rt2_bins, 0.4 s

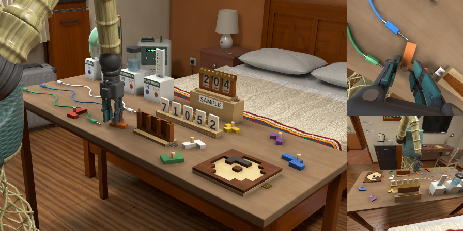R 556 45 38, 1 1 -100, 49 -87 0, 34. Camera -189 -1414 665, 54 76 -36, 82 -57 1

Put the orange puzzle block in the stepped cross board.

0 128 128 128 127 127 128 255
